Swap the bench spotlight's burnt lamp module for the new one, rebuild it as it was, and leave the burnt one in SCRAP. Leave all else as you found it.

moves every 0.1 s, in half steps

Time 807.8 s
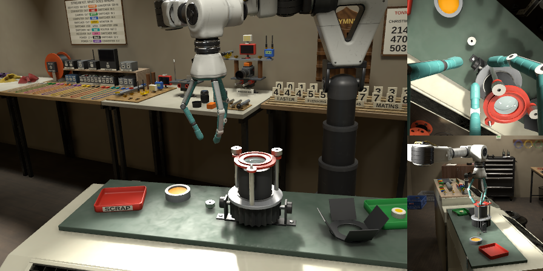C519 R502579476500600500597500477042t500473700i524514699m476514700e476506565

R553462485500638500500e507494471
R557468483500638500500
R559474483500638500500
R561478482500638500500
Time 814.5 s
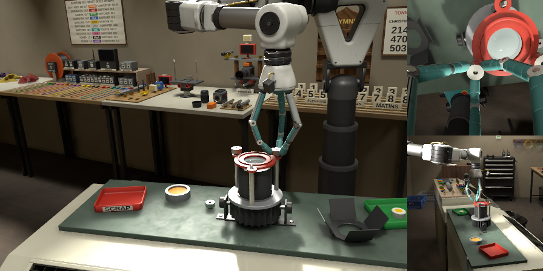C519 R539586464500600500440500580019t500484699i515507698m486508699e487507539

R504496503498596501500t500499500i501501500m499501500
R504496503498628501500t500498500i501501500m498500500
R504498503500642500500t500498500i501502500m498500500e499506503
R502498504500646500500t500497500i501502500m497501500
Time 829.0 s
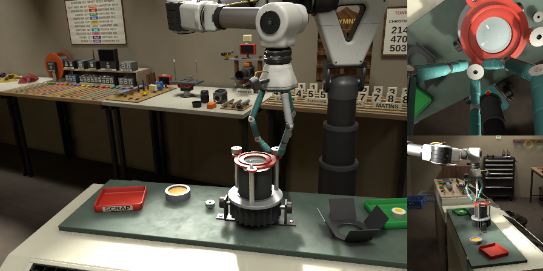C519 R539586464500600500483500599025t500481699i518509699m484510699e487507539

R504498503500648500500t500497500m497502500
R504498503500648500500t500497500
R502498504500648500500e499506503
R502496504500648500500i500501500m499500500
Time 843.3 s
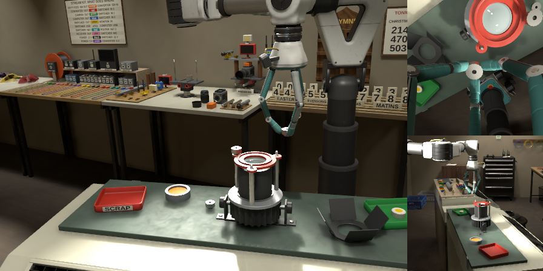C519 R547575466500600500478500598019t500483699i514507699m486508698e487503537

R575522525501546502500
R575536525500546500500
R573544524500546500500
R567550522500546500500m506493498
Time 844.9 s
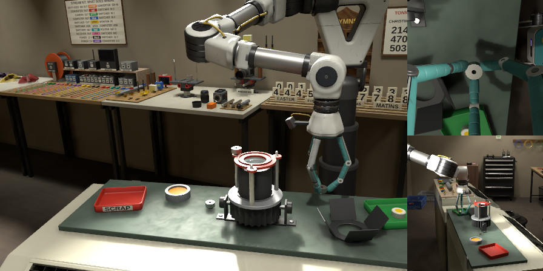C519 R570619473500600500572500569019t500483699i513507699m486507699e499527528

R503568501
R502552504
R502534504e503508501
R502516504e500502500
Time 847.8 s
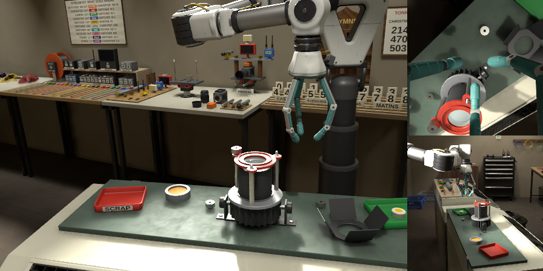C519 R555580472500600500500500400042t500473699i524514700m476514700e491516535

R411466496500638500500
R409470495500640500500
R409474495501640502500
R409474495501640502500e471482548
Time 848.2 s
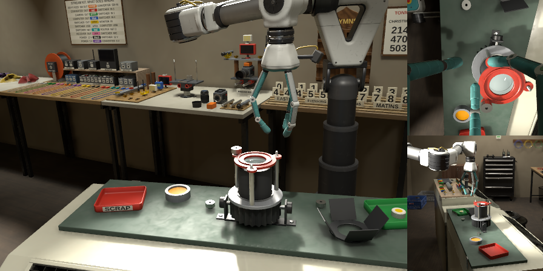C519 R540576471500600500429501430042t500473699i524514700m476514700e485514543

R409478495501640502500e473480547
R409482495498638501500
R409494495498638501500
R413510495500636500500
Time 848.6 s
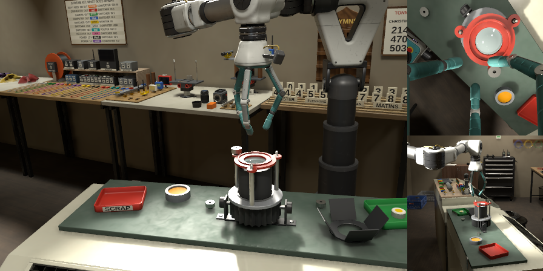C519 R524574470500600500400500501042t500473699i524514700m476514700e481511550

R427536497500624500500
R449556498501604502500
R471564502501568502500
R489558501499536503500
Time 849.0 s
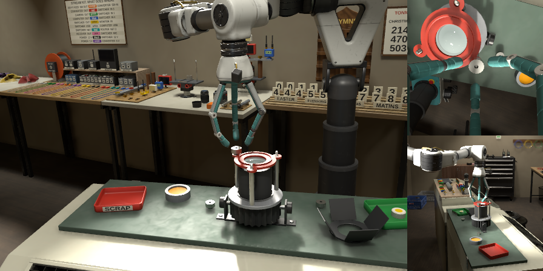C519 R516582470501600501415500553042t500473699i524514700m476514700e480513554

R499540503
hold
hold
hold
hold
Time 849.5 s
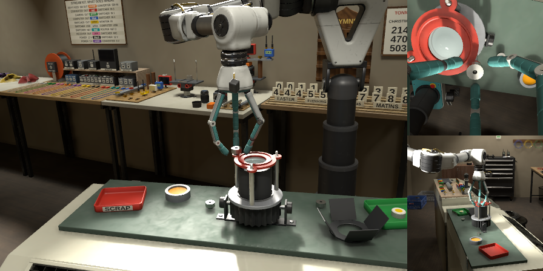C519 R515587470500600500417500556042t500473699i524514700m476514700e480515555

Rt500505501i494497500m505497500
Rt500510501i490494500m510494500
Rt500512500i489493500m511494500
R503496501500498500500t500504499i495497499m505497499
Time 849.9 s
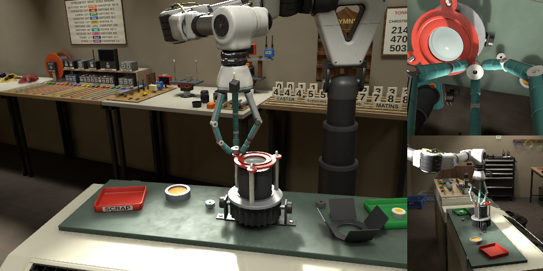C519 R515587470500600500417500556022t500482700i515509700m485509700e480515555

R503498501500494500500t500508497i490494496m509494496
R504498500500482500500t500508497i489493495m510494496
R505496502500446500500t500510498i488493496m512493496e498492501
R505496502500404500500t500510497i488491495m513493495
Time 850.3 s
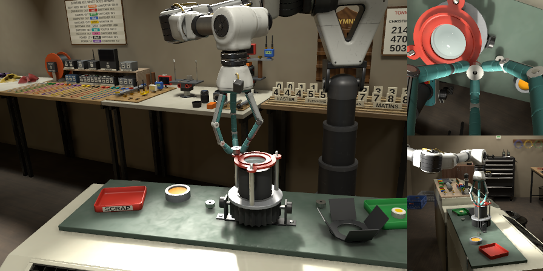C519 R515587470500600500409500541019t500485699i513510699m485507699e480515554

R504496503500374500500t500510497i487489495m515492495
R504496503500360500500t500511496i487487494m519493494
R503496505500356500500t500512496i487488494m522494493
R502496504500356500500t500513496i484489494m523493492e497494504
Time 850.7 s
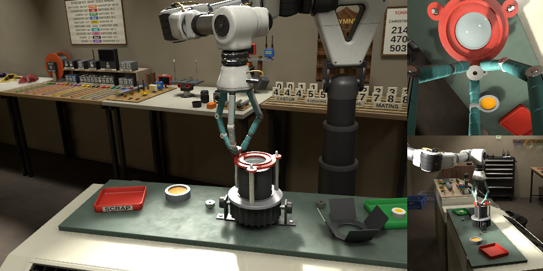C519 R516587470500600500406500465018t500485699i513506699m485508699e480514554

R502496504500356500500t500514495i481490492m523491491
R501496502500356500500t500515495i479490492m523489491
R501496502500356500500t500516494i478489491m525488490
R501496502500356500500t500517494i476488490m526487489e498492501
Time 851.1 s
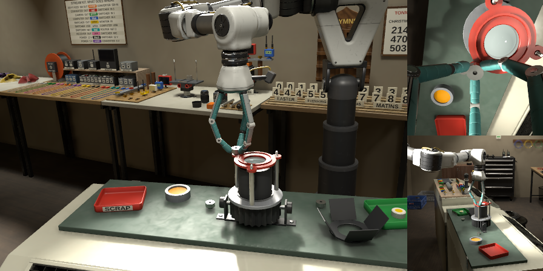C519 R516587470500600500461500408018t500485699i513506699m486508699e480513554

R503496501500356500500t500518493i475488489m527487488
R502496499500356500500
R502496499500356500500
R502496499500354500500
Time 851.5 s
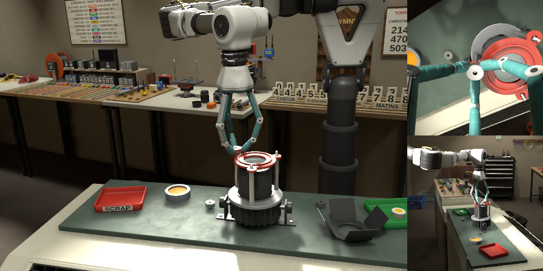C519 R516587470500600500540500408017t500486698i513506699m486508699e480512554

R502496499500354500500i474489489m528487488e498492501
R502496499500356500500
R504496498500356500500
R504496498500356500500
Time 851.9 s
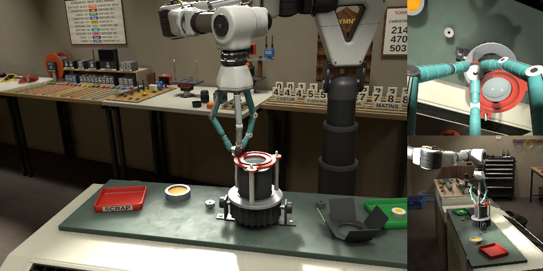C519 R515587470500600501594500467017t500486698i513507699m486508699e480512554

R504496498498356501500
R504496500497356499500
R504496500499356498500e497490504
R504496500500354500500i473490489
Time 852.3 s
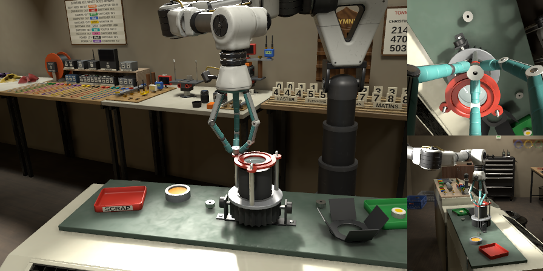C519 R515587470500600500589500546017t500486698i513507699m486508699e479511555

R506496499500354500500
R507496501498354501500
R507496501500356500500
R505496502500356500500
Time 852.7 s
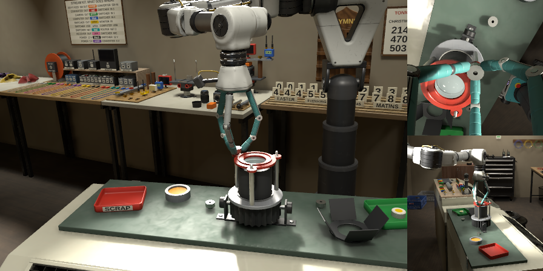C519 R515587470500600500527500596017t500486698i513507699m486508699e480510554

R505496502500356500500
R506496503500362500500e497494506
R506496503499400498500
hold
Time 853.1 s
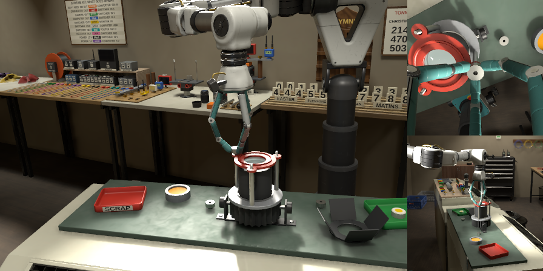C519 R515586469500600500459500591017t500486698i513508699m486508699e480510554

R505496504500480500500
Rt500517494i472490489m528487488
hold
hold
R505496504500502500500t500509497i486495495m515493495
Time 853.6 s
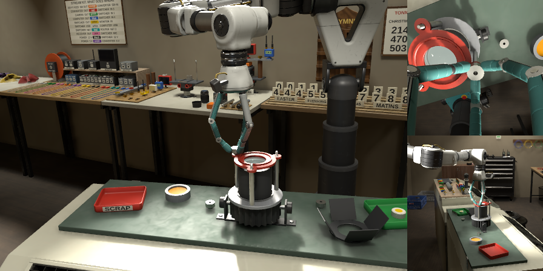C519 R515586469500600500454500589018t500486698i513508699m486508699e480510554

R505496504500512500500t500499500i500499500m500500501
R505496504500550500500i501500500m499500500
R505496504500594500500t500499500i501501500m499501500
R504498503500628500500t500499499i500502499m498501499
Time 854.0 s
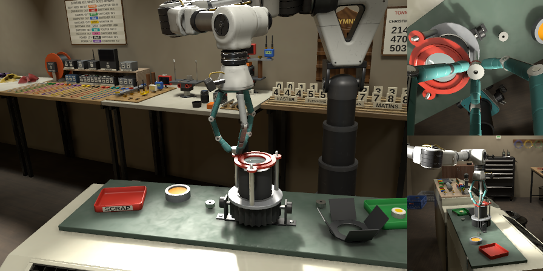C519 R516586470500600500484500599023t500484698i516509700m484510700e480510554

R503498501500642500500t500498500i500502500m498501500
R501498502498646501500t500496500i502502500m497502500e499500503
R501498502500648500500t500496500i502502500
R502496504500648500500t500499500
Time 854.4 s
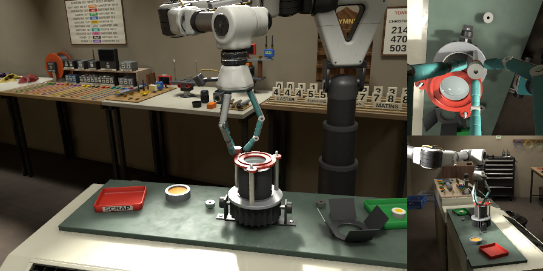C519 R516586470500600500561500579030t500479698i518511699m481511700e480511554

R502496504500648500500t500499501i502501500m499500500
R502498504500648500500t500499501
R503498501500648500500t500498501i501500500m499500500e499502503
R503498501500648500500
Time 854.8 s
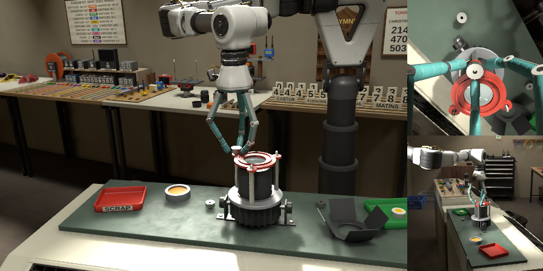C519 R516586470500600500600500507032t500478699i519512699m480511700e480511555

R503496501500648500500t500499500
R503496501501648502500t500499500
R504496503500648500500
R504498503500648500500e500500500
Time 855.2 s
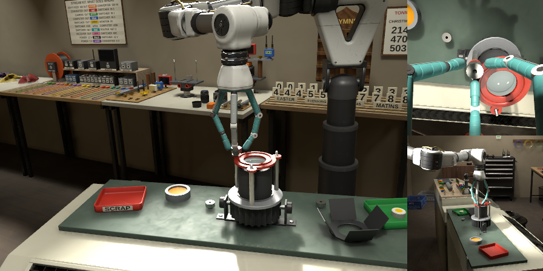C519 R516586470500600500572500431033t500477699i519512699m480511700e480512554

R504498503500648500500
R501498502500648500500
R503496501500648500500
R503498501500648500500
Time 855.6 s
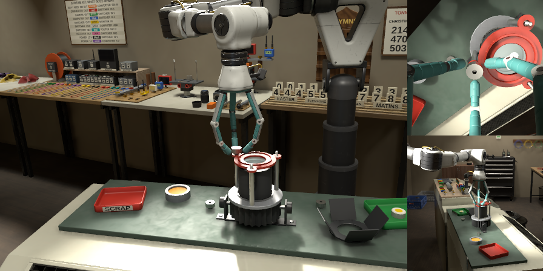C519 R516586470500600500497500400033t500477699i519512699m480511700e480512554

R504496503500648500500
R502498504500648500500e499500503
R502498504500648500500
R502496504500648500500
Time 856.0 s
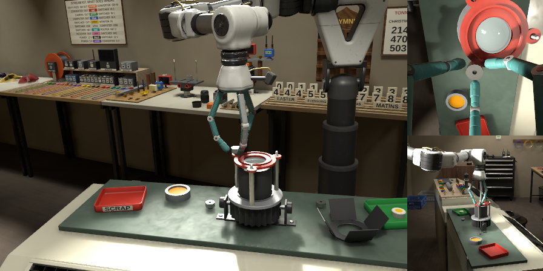C519 R516586470500600500423500436033t500477699i519512699m480511700e480513554

R504498503500648500500
R504498503500648500500
R503496501500640500500e499504503
R503496501500602500500
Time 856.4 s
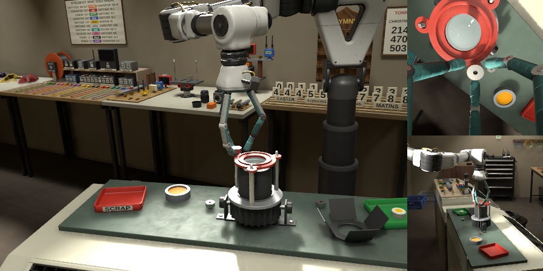C519 R516586470500600500400500503033t500477699i519512699m480511700e480514554

hold
hold
hold
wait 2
Rt500504500i496497500m505497500
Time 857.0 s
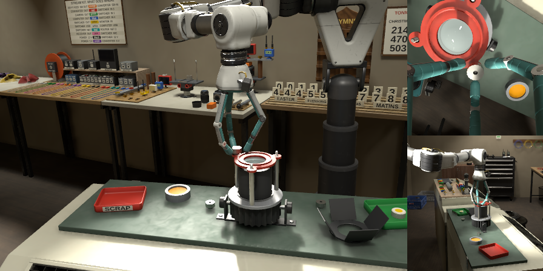C519 R516586470501600500404501527033t500477699i519512699m480512700e480514554

hold
R502498504500494500500t500504500i496498500
R502498504500482500500t500504500i496498500m504497500
R504498503498444501500t500504500i496498500m501500500
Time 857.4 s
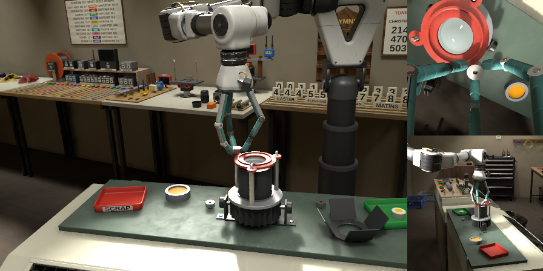C519 R516586470501600500403501524023t500482699i515509699m485509700e480514554

R503498501498404501500t500501500i498499500m503499499
R503498501500372500500t500505498i492495497m510495496e498492501
R501498502500360500500t500510496i487491494m517491493
R503496501500354500500t500508497i489492495m515495495
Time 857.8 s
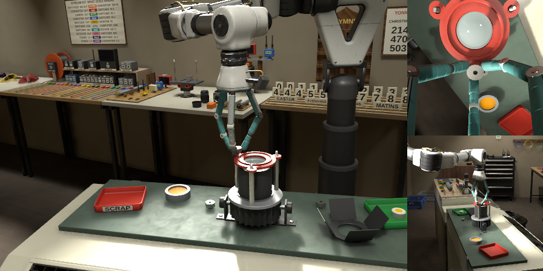C519 R516586470500600500407501464019t500484699i513508699m485506699e480513554

R503496501498354501500
R503494501498354501500m515497496
R503496501500354500500t500509497i488491495m517496495
R503496501500352500500t500511496i486491494m519495494e498492501
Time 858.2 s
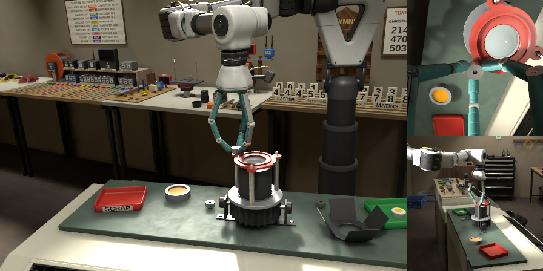C519 R515586470500600500463500407019t500484699i514508699m485506699e480513554

R503496501500352500500t500512496i485491493
R503494501500352500500
R504494500500354500500
R504496500500354500500i484490494
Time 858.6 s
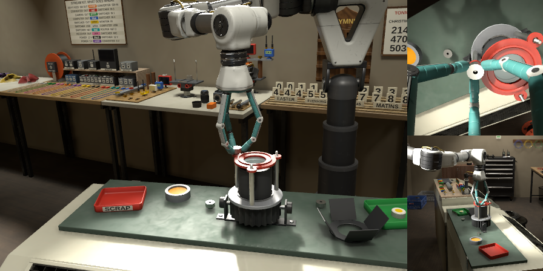C519 R515586470500600500544500410018t500484698i514508699m486506699e480512554

R505496502498354501500
R505496502498352501500e497492504
R504494503500352500500
R504494503500352500500
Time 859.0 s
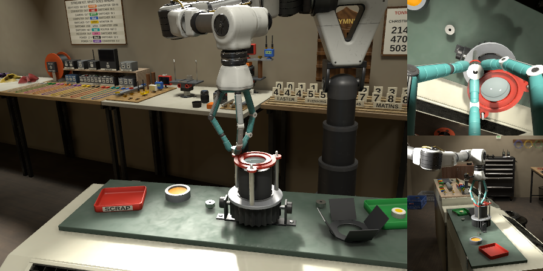C519 R515586470500600500596500472018t500484698i514507699m486507699e480511554

R504496503500354500500
R504496503500354500500
R504496503500354500500
R504496503500352500500i482491493e498492501
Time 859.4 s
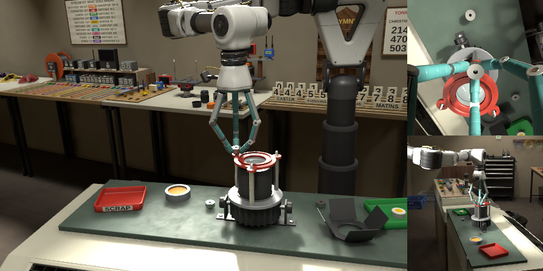C519 R516586470500600500585500552018t500484698i515507699m487507699e480511554

R504496503500352500500
R504494503498352501500
R504496503498354501500
R504496503500354500500
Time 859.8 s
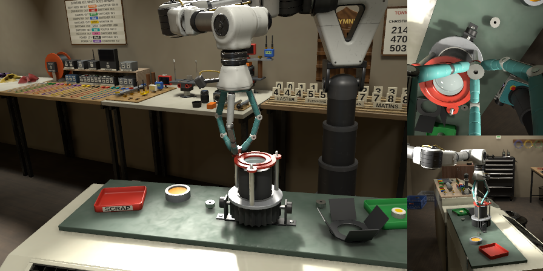C519 R516586470500600500518500598018t500485698i514508699m487507699e480510554

R503496501500360500500
R503496501500398500500t500510497m518495494
hold
hold
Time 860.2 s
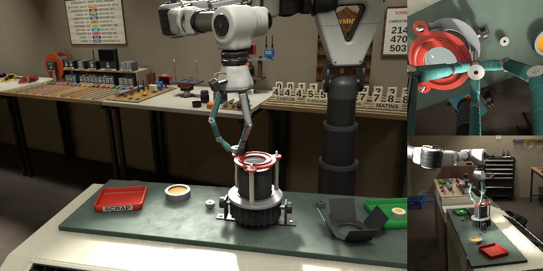C519 R516586470500600500459500591018t500485698i514508699m486508699e480511554

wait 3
Ri483490493m519494493
hold
R501494502
hold
Rt500507498i485491494m517496494
Rt500506498i486492494m515497495
Rt500507498i485491494m517496494
Rt500509497i483491493m519495493
Rt500510497i482490493m520494493
Rt500505499i491495497m510497497
R501494502500502500500t500499500i500499500m500500501
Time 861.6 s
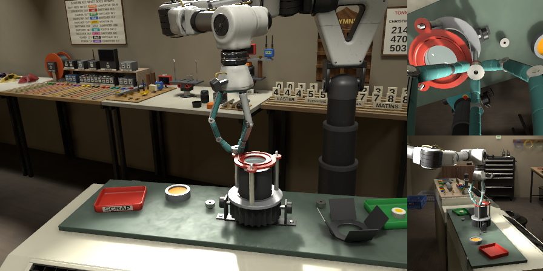C519 R516586470500600500455500589019t500485698i514508699m486508699e480511554

R501494502500528500500i501500500m499501500e497492504
R501496502500572500500t500498500i501501500m499501500
R504498503500612500500t500498500i502501500m499501499
R504498503500636500500t500497500i503502500m498501499
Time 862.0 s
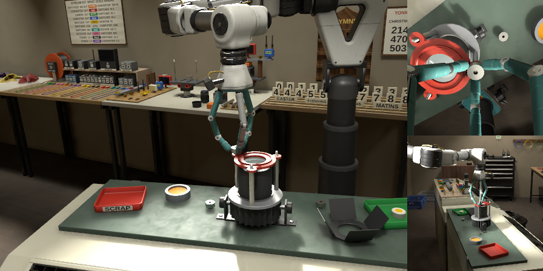C519 R515586469500600500485500599024t500482699i516509699m484510700e479510554

R504498503500644500500
R504498503500648500500t500498500i502501500m497502500
R504498503501648502500t500498500e500500500
R504498503501648502500i501501500
